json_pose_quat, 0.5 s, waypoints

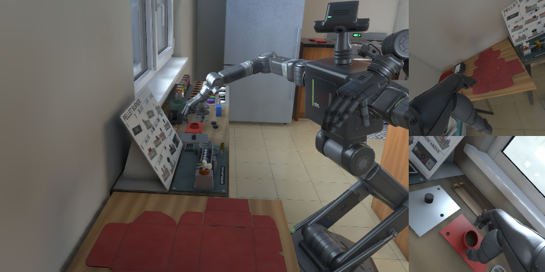R 467 -519 43, 0 1 -100, 100 -8 -1, 57, tips 15 11 124, 23 83 125, 6 82 125, -10 40 66, -21 39 60. L 327 427 334, 0 0 -100, -100 0 0, 96, tips 15 12 123, 21 -106 124, 4 -106 125, -13 -107 122, -28 -104 102. Base. Camera 922 1155 630, -27 -89 -36, -96 28 2
{"right": {"position": [0.467, -0.519, 0.043], "rotation": [0.003, -0.736, -0.677, 0.000], "gripper": 0.057, "thumb": [0.015, 0.011, 0.124], "index": [0.023, 0.083, 0.125], "middle": [0.006, 0.082, 0.125], "ring": [-0.010, 0.040, 0.066], "little": [-0.021, 0.039, 0.060]}, "left": {"position": [0.327, 0.427, 0.334], "rotation": [0.000, 0.707, -0.707, 0.000], "gripper": 0.096, "thumb": [0.015, 0.012, 0.123], "index": [0.021, -0.106, 0.124], "middle": [0.004, -0.106, 0.125], "ring": [-0.013, -0.107, 0.122], "little": [-0.028, -0.104, 0.102]}, "base": [0.000, 0.000, 0.000]}

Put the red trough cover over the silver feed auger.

{"right": {"position": [0.465, -0.520, 0.022], "rotation": [-0.001, -0.739, -0.673, 0.002], "gripper": 0.056, "ring": [-0.010, 0.041, 0.066], "little": [-0.021, 0.039, 0.059]}}
